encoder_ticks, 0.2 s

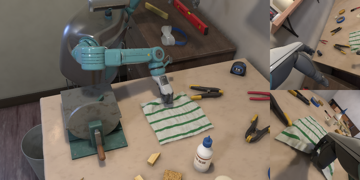R joints -28 136 48 114 80 -81 107, 566 -296 13, -1 1 -100, 70 -71 -1, 0, tips 18 40 106, 19 55 107, 6 45 63. L joints 159 -5 -82 40 94 -105 47, 534 -5 354, 0 0 -100, -100 0 0, 96, tips 15 12 123, 21 -106 124, 4 -106 125. Torso joints 137. Camera 784 -1177 902, -28 68 -67, 93 38 -1
1734,3592,2595,3343,2958,1125,3270,0,18,40,106,19,55,107,6,45,63,3853,1991,1113,2506,3123,854,2581,96,15,12,123,21,-106,124,4,-106,125,137

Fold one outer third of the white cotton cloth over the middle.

1732,3607,2588,3390,2928,1117,3336,0,18,45,104,20,51,105,6,45,63,3853,1991,1113,2507,3123,854,2581,96,15,12,123,21,-106,124,4,-106,125,137
